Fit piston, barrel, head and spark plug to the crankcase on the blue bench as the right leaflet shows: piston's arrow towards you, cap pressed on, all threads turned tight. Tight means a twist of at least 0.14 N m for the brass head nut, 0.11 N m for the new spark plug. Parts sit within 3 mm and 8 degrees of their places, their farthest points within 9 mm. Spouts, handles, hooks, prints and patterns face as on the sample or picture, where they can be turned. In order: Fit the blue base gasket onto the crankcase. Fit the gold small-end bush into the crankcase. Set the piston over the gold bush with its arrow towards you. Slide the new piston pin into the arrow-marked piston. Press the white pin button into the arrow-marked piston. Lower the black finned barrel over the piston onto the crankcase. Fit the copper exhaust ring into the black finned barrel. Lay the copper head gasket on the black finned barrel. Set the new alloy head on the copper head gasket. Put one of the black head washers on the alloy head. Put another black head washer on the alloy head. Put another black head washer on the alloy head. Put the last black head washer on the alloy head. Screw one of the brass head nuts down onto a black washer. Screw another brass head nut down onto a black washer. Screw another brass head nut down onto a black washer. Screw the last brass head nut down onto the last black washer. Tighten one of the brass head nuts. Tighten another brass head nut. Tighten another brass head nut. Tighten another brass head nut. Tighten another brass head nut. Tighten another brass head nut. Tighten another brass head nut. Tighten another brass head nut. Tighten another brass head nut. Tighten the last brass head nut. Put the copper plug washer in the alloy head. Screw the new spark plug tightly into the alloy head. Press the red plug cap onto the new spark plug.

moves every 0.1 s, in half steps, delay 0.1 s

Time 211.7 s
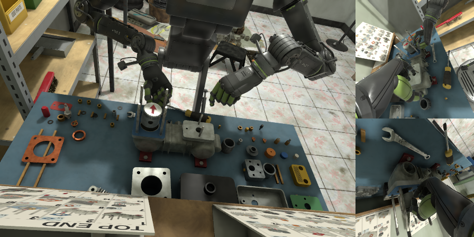C547 R501629374500502400565576502000t518538606i519554608m507543574r490541566l479539560e431612470 L555620380500600501595499531039t515490624i515416625m507457574r490460566l479461560e640597420

Rt500503500
R500498498t500504500
R498498492t500505500
R500498490t500501499i500497498r500500499
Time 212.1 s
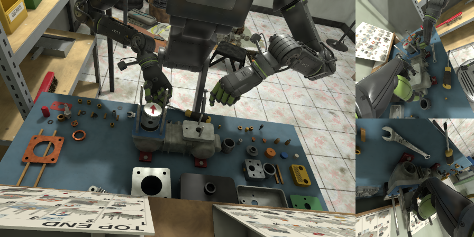C547 R501629373500502400565576502000t517540607i519552608m507543574r490541566l479539560e431612469 L555620380500600501595499531039t515490624i515416625m507457574r490460566l479461560e640597420

R500498490t501501498i501496498m500500497r500500497l500500498
R500496488t501503497i501495497
R499496486t501504498i501495498m500500497r500500497l501500497
Rm500500497r500500497
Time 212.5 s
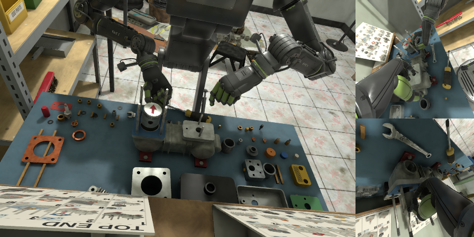C547 R501629371500503400565576502000t518540605i519551607m507544571r490541564l479539558e431612468 L555620381500600501595499531039t515490624i515416625m507457574r490460566l479461560e640597420

Rm500500497l501500498
Rm500500497r500500497l500500498
Rm500500497l500500498
R500498498m500500497r500500497l500500498
R499498515m500500497l500501498
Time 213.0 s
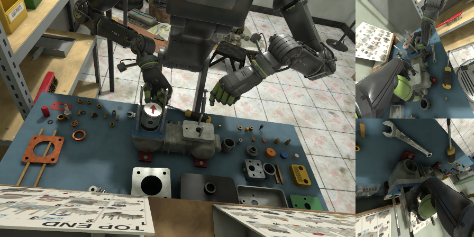C547 R501629371500503400565576502000t518540606i520550607m507544567r491540560l479540555e431612467 L555620381500600501595499531039t515490624i515416625m507457574r490460566l479461560e640597420

R501494535m500500497r499501498l500501498
R502484551m500501498l500501498
R501472557r500501499e494490544
R501466549m500501499r500501499l500501499e495490538
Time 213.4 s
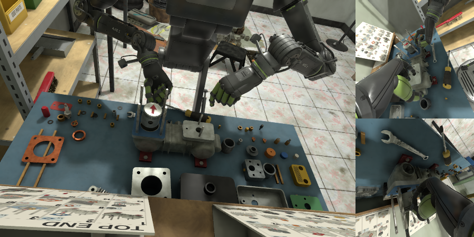C547 R501627379500502400565576502000t518540606i520550607m507544563r490541557l479541552e430610475 L555620380500600501595499531039t515490624i515416625m507457574r490460566l479461560e640598420

R502472532r500501499
R501484514r500501499
Rr500501499
Rt500502499i500498499m500500501r500501500
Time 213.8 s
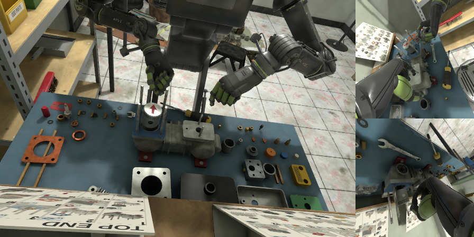C547 R501622384500502400565576502000t518540606i520550607m507545563r490542556l478542551e429609478 L555620381500600501595500531039t515490624i515416625m507457574r490460566l479461560e640598420

Rm500499503r500500502l500499502
Ri500499499r500499502
Rt500496504i499509505m499499505r500499502
Rt499473517i497531511m498507527r499498515l502497505
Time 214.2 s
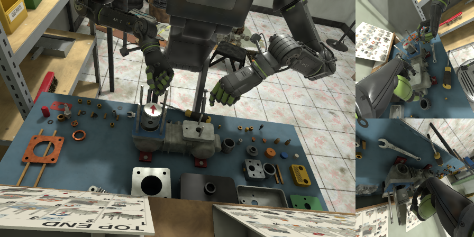C547 R501622384500502400565576502000t517539606i519551608m507544565r490542558l478541553e429609478 L555620380500600501595499531039t515490624i515416625m507457574r490460566l479461560e640598420

Rt498445513i496560506m497539547r497516545l502500529
Rt497434495i499559497m499576538r495560553l497531550
Rt496454486i502543489m499576514r497584529l488573534
Rt499477486m500546495r500564502l490582498
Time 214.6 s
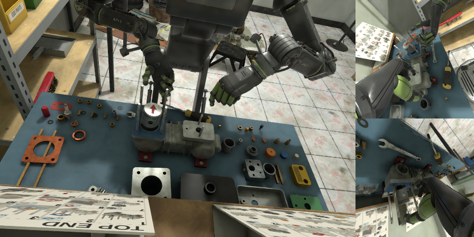C547 R501622384500502400565576502096t515477617i517616614m504599617r486578614l476554599e429609478 L555620380500600501595499531039t515490624i515416625m507457574r490460566l479461560e640598420

Rt501493493i503509495r502528492l493552480
Ri503503498m500506497r501513493l500518485
R504498497t501503503i502492507m500495505r500500503l504494506
R516490478507504495500t500512509i501485511m500489509r500492508l504489511
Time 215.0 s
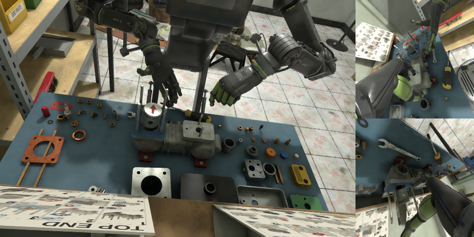C547 R501622384500502400565576502096t515464607i520630608m504629609r487627607l469622587e430609477 L555620380500600501595499531039t515490624i515416625m507457574r490460566l479461560e640598420

R533476459518508490500t500512509i500486510m500488509r500489509l502495505
R549456448528512486500t500511507i500492505m500495504r500495504l500496503
R559442439533514481500m500496503r500496503
R559444427537514480500t500503502m500499501
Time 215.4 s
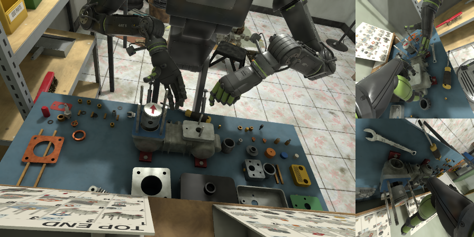C547 R509616375494518402571569508096t515478617i521614619m504617619r487617616l472612596e445621454 L555620380500600501595499531039t515490624i515416625m507457574r490460566l479461560e640598420

R551452417537516480500t500505502i500492503m500495501r500498501e611510350
R539460409537516480500t500494496i500499500m500498501e601488370
R530470402537516479500t500499499i500502499e568464381
R517480399537516479500t500515505i500494502m500497501e533446389
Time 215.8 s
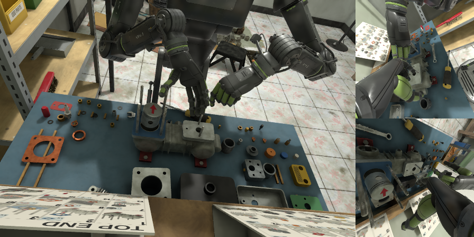C547 R520608357488546412582554518096t516478617i521611621m504614621r487615617l472611597e466618425 L556620380500600501595499531039t515490624i515416625m507457574r490460566l479461560e640597420

R506488395535516479500t500501500i500502499m500501500e509432400
R501492394535514479500t500505502i500498501m500498501e494420409
R495500393537516479500t500516503i500492502m500494501e494416420
R483520403540518478500t500498500i500501500m499500500e497424435
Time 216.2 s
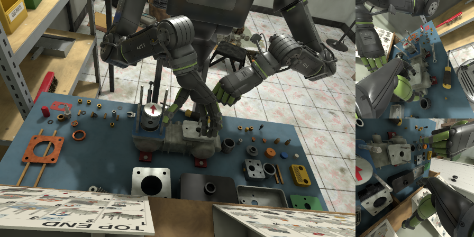C547 R522607337488568427590538521096t515484620i521611621m504613621r487615617l471611597e468606409 L556620380500600501595500531039t515490624i515416625m507457574r490460566l479461560e640598420

R470540418542520475500t500490497i500506498m500504499e503438453
R452560444540520476500t500487496
R443576470537518479500
R438586488535516481500
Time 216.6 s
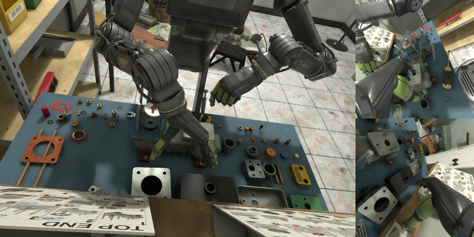C547 R518615320494589455597516517096t515481620i521612620m504614621r487615617l471611597e469593398 L556620380500600501595500531039t515490624i515416625m507457574r490460566l479461560e640597420

R442582495529514482500
R459570500520510488500
R476558501513506493500
R490532502
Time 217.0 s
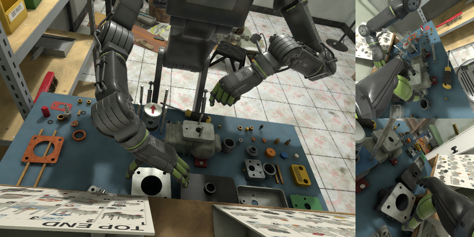C547 R507635318503597478600499508096t515480619i521613620m504614621r487615617l471611597e470591396 L555620380500600501595499531039t515490624i515416625m507457574r490460566l479461560e640597420

hold
hold
hold
hold
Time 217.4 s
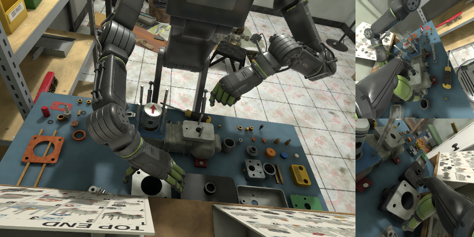C547 R506637318503598479600498508096t515480619i521613620m504614621r487615617l471611597e470591396 L556620380500600501595500531039t515490624i515416625m507457574r490460566l479461560e640597420

hold
hold
R498496502
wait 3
R501512504
R501528506
R501534506
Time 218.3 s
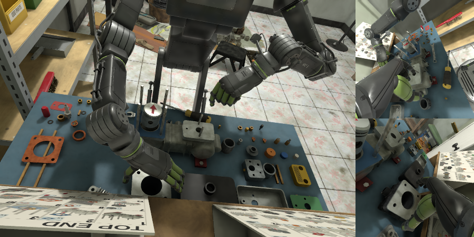C547 R506638318503598479600499508096t515480619i521613620m504614621r487615617l471611597e470591396 L556620380500600501595500531039t515490624i515416625m507457574r490460566l479461560e640597420

R499532504
R498532502
R500528502
R500514502
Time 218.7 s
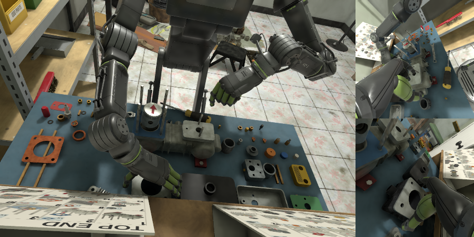C547 R506647318503598479600498508096t515480619i521613620m504614621r487615617l471611597e472592396 L556620380500600501595499531039t515490624i515416625m507457574r490460566l479461560e640597420

hold
R499496504500500500500
hold
Rt500505503i500495503m500495503r500495503l500494504
hold
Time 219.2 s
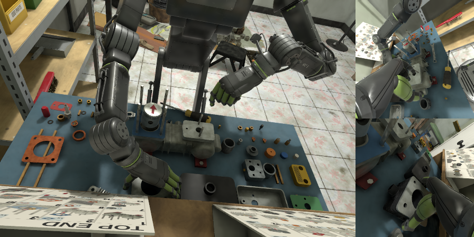C547 R507649318503598479600498508096t515481620i521613621m504613622r487614618l471610598e473592396 L556620380500600501595500531039t515490624i515416625m507457574r490460566l479461560e640597420

Rt500506503i500499500m500495503r500495503l500495504
R498500502t500502500m500495502r500495502l501497503
Rm500495501r500495501
Rm500495501r500495501l500497502
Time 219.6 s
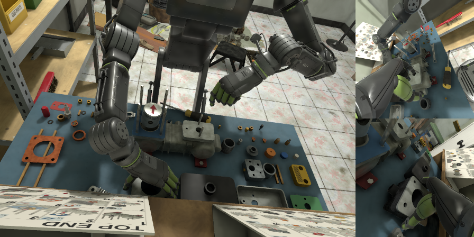C547 R506649318503598479600499508096t515482620i521612620m504606625r488606621l472604602e473592396 L556620380500600501595499531039t515490624i515416625m507457574r490460566l479461560e640597420

Rm500494500r500494500
Rm500499500r500498500
Rt500525505i500488504m500493501r500497501
Rt501552503i499475506m500486501r500500501
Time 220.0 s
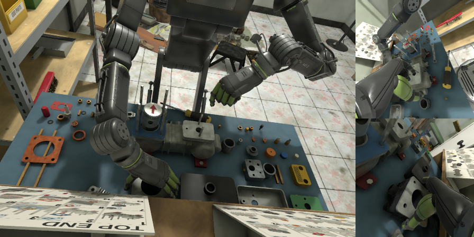C547 R507649318503598479600499508096t515486621i521610621m504604625r488604621l472602604e473592396 L556620380500600501595500531039t515490624i515416625m507457574r490460566l479461560e640597420

Rt503568494i499466504m500478500r500493502
Rt503563493i499466504m500476500r500487502l501495502
Ri500468504
Ri500470504r501487502l500499501
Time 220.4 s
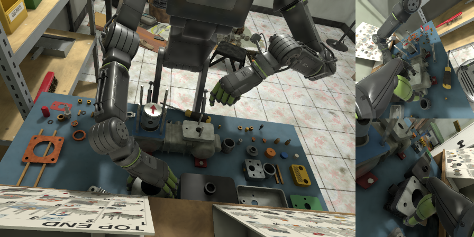C547 R506648318503598479600499508096t515492623i520606621m504604625r487604621l472601604e473592396 L556620380500600501595499531039t515490624i515416625m507457574r490460566l479461560e640597420

Rm500475500l500501499
hold
hold
hold
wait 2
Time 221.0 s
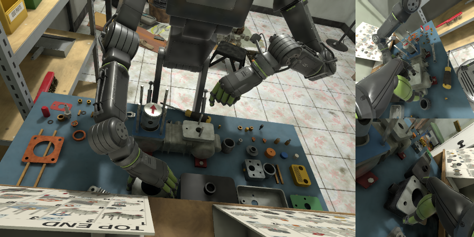C547 R506648318503598479600499508096t517492623i520609620m504606625r487606621l472602603e473592396 L555620380500600501595499531039t515490624i515416625m507457574r490460566l479461560e640597420

hold
hold
Rt499558492i501466506l500501500
hold
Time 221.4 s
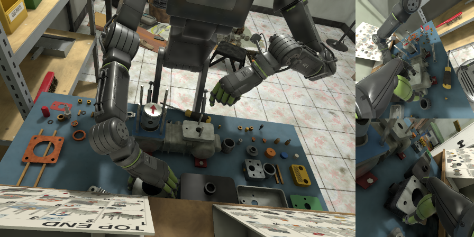C547 R506648318503598479600499508096t517494623i520609620m504606625r487606621l472602603e473592396 L556620380500600501595500531039t515490624i515416625m507457574r490460566l479461560e640597420

R501500504t498558492r501485503l500502499
Rl501500500
hold
hold
hold
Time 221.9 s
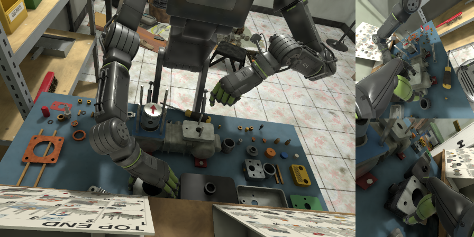C547 R507648318503598479600498508096t516494623i520609620m504606625r487606621l473603603e473592396 L556620380500600501595500531039t515490624i515416625m507457574r490460566l479461560e640597420

Rt499557492i501465505l498504498
Rl494512491
Rm501472500l493510493
Rl494507494
Ri500466505l496507494
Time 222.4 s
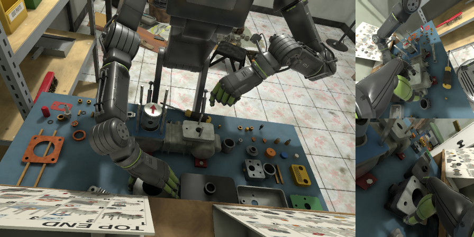C547 R507648318503598480600498508096t515494623i521608621m504606625r487606621l468612597e473592396 L556620380500600501595500531039t515490624i515416625m507457574r490460566l479461560e640597420

Rl497507493
Rl498507493
Rt501557492l498506493
Rl498504494
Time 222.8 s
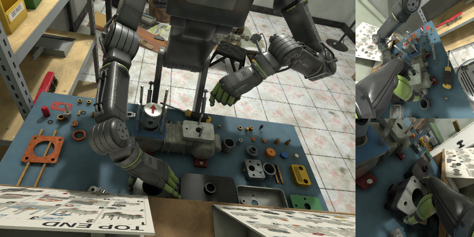C547 R507648318503598480600498508096t515494623i520609620m504607625r487607621l463620590e473592396 L556620380500600501595500531039t515490624i515416625m507457574r490460566l479461560e640597420

hold
hold
R499492504
R499482504
R500468502
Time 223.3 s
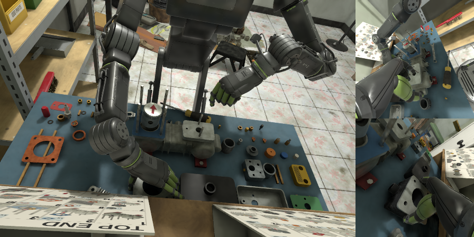C547 R506648319503598480600499508096t516494623i520609620m504607625r487607621l462621588e472592396 L556620380500600501595499531039t515490624i515416625m507457574r490460566l479461560e640597420

R502454500
R504458499
R503468504
L501498504
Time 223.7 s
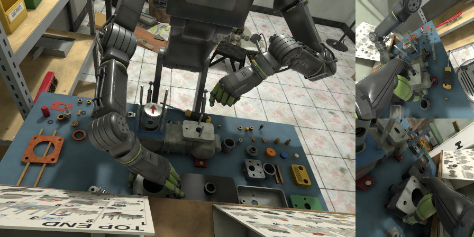C547 R506643318503598480600499508096t517495624i521609620m504607625r488607621l462621588e471593397 L555620380500600501595499531039t515490624i515416625m507457574r490460566l479461560e640597420

hold
R499484506
R500464522
R500444541
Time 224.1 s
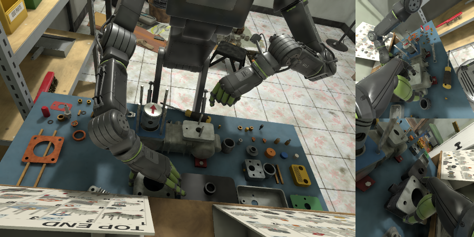C547 R506641320503598479600499508096t516495624i521609620m504607625r488607621l462621588e469594399 L556620380500600501595499531039t515490624i515416625m507457574r490460566l479461560e640597420

R498420543
R496400533500502498500
R499388525
R499390525502502500500
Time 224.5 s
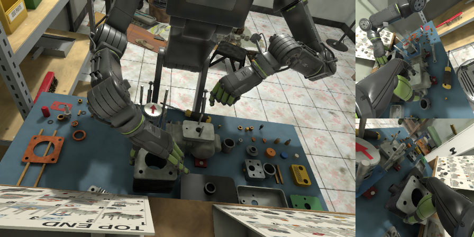C547 R505626327503598479600499507096t517495624i521609620m504607625r488607621l462621588e463597402 L555620380500600501595499531039t515490624i515416625m507457574r490460566l479461560e640597420

R499392525502502500500
R499392527
R498392529500502498500
R495398536500504500500
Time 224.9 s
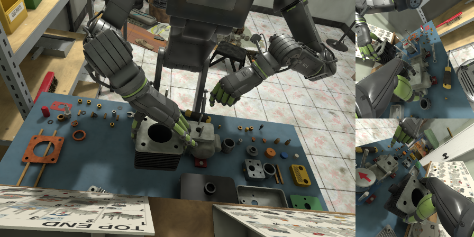C547 R504602333502598480600499505096t517495624i521609620m504607625r488607621l462621588e459592399 L556620380500600501595499531039t515490624i515416625m507457574r490460566l479461560e640597420

R492408551e461470498
R491422567500502500500e433468511
R486448584502504500500e420478530
R486468596e430498540
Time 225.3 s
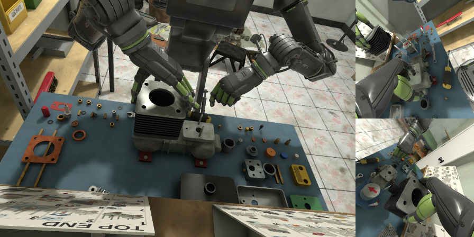C547 R502587347501598479600500503096t517495624i521609620m504607625r488607621l462622588e447586402 L556620380500600501595500531039t515490624i515416625m507457574r490460566l479461560e640598420

R487486598502502498500e448516545
R488496592502502498500e450512547
R493512567e452506546
R496526540e467510537
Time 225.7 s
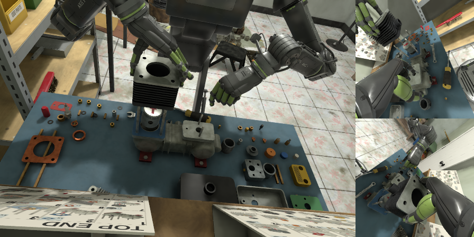C547 R499588366501598480600499502096t517495624i521609620m504607625r488607621l462622587e435589412 L555620381500600501595499531039t515490624i515416625m507457574r490460566l479461560e640597420

R499518516e485508519
hold
hold
hold
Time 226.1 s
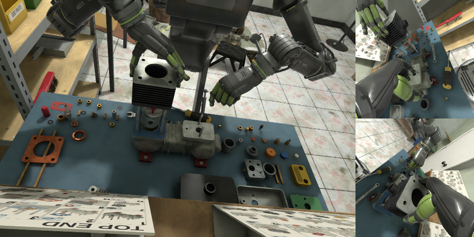C547 R498592367501598480600499501096t517495624i521609620m504607625r488607621l462622587e433590415 L555620380500600501595499531039t515490624i515416625m507457574r490460566l479461560e640598420

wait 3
R503490504
hold
R503490504
hold
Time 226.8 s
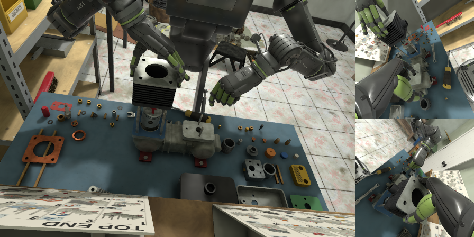C547 R499592367501598481600499502096t517495624i521609620m504607625r488607621l462622587e433590415 L555620380500600501595499531039t515490624i515416625m507457574r490460566l479461560e640598420

hold
R503494504
R503498504502500500500
hold
hold
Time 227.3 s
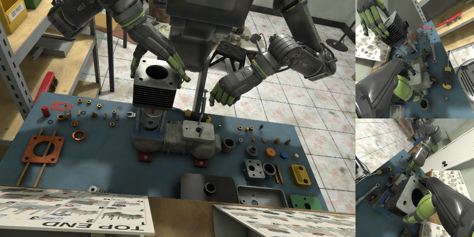C547 R499593367501598482600499502096t517495624i521609620m504607625r488607621l462622587e433590415 L555620380500600501595499531039t515490624i515416625m507457574r490460566l479461560e640598420

hold
R503496504500500498500
R503504504
R501510504
R501512504
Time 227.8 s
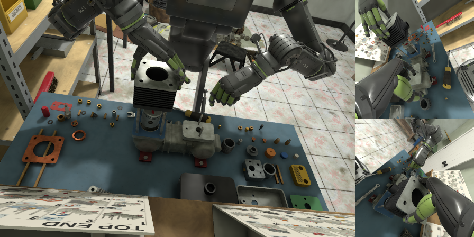C547 R499595367502598482600498502096t517495624i521609620m504607625r488607621l462622587e433592416 L555620380500600501595499531039t515490624i515416625m507457574r490460566l479461560e640598420

R501506504
hold
hold
hold
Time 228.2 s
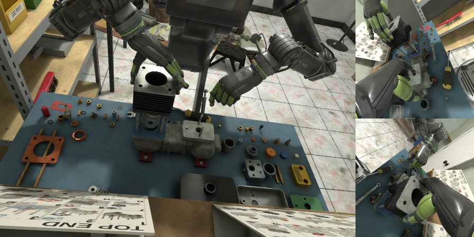C547 R499598367502598482600498502096t517495624i521609620m504607625r488607621l462623586e433593417 L555620380500600501595499531039t515490624i515416625m507457574r490460566l479461560e640598420

hold
R501500504
R501512504
R503518504
R503516504
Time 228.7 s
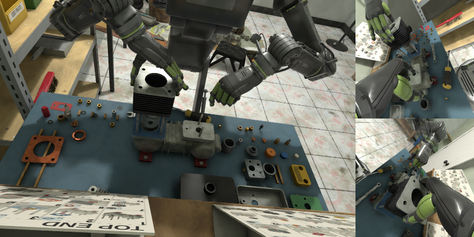C547 R499601367502598482600498502096t517495624i521609620m504607625r488607621l462623586e433594419 L555620380500600501595499531039t515490624i515416625m507457574r490460566l479461560e640598420

R503516504
R501516504
R503514504498500500500
R505512503
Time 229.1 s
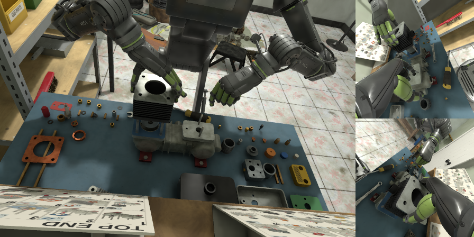C547 R499606367502598482600498501096t517495624i521609620m504607625r488607621l462623586e432597422 L555620380500600501595499531039t515490624i515416625m507457574r490460566l479461560e640598420

R507508505
R507510505
R509514504
R509518502
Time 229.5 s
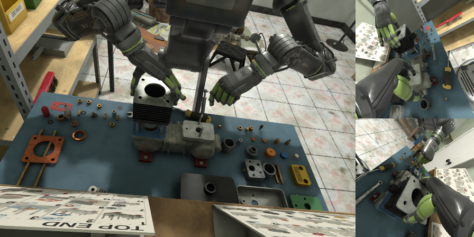C547 R499608367502598480600498501096t516495624i521609620m504607625r488607621l462623586e432597422 L555620381501600501595499531039t515490624i515416625m507457574r490460566l479461560e640597420

R509518502
hold
hold
R507502503
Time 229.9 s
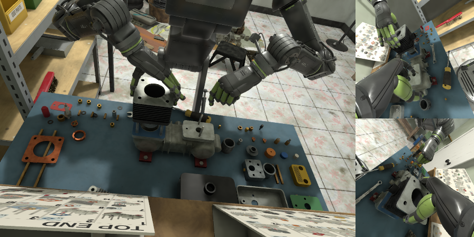C547 R499608367503598480600497501096t516494623i521609620m504607625r488607621l462623586e432597423 L555620381501600501595499531039t515490624i515416625m507457574r490460566l479461560e640598420

R505492503
R507492503
R511498504
R511504506
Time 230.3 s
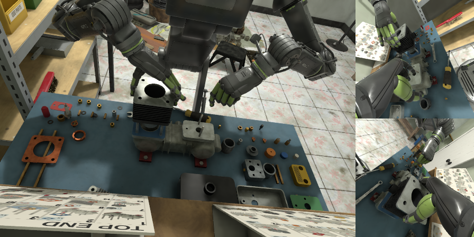C547 R499608367502598481600498502096t517494624i521609620m504606626r488607621l462623586e432597422 L555620380500600501595499531039t515490624i515416625m507457574r490460566l479461560e640598420

R511508506
R511512504
R511514504
hold
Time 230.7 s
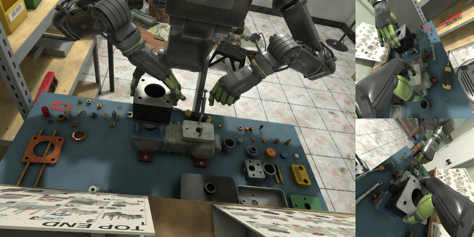C547 R499608367502598480600498501096t516494623i521609620m504606625r488607621l462623586e433597422 L555620381501600501595499531039t515490624i515416625m507457574r490460566l479461560e640597420

R511514504
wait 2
R503502506
R497492505
R494486503
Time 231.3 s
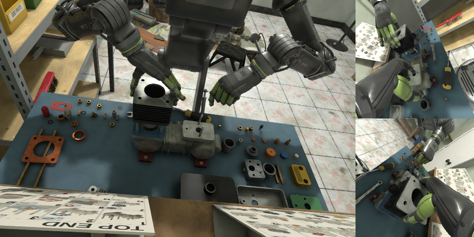C547 R499608367503598480600497502096t516495624i520609620m504607625r487607621l462623586e432597422 L555620380500600501595499531039t515490624i515416625m507457574r490460566l479461560e640598420

R495484505
R501486506
R507490505
R511494504
